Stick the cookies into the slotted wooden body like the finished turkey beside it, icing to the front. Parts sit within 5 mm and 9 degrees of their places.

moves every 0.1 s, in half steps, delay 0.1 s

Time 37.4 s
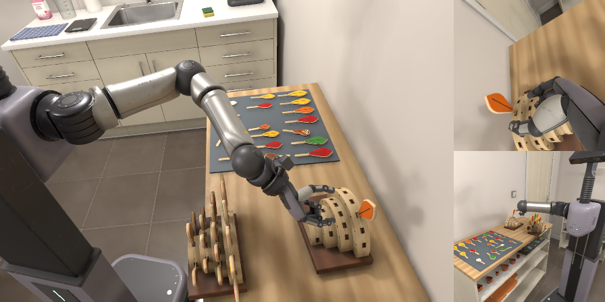C542 R541638350596525513489576437033t513508604i512571605m505536562r492534556e467590424

R478510527554522540500
R477510529552524539500
R478512529552526539500
R478512529549530540500
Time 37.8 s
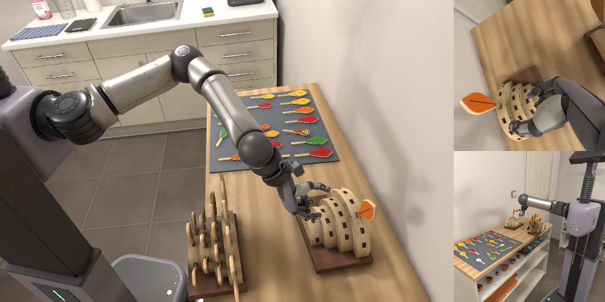C542 R537640354590541512465587465033t513508604i512571605m505536562r492534556e467582420

R480512530549532540500
R482512531547534539500
R482514531546536539500
R484514532544538538500
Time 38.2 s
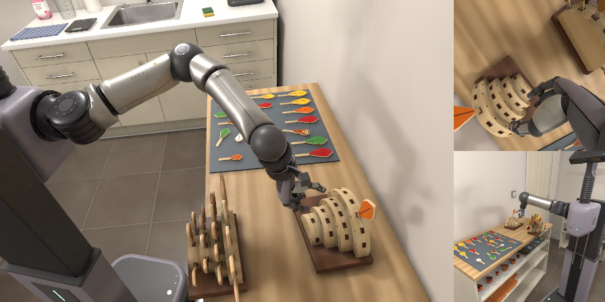C542 R534643359581557510443582496033t513508604i512571605m505536562r492534556e469580415

R484516532542540537500
R485516535542542537500
R487516536540544536500
R487516534538546537500
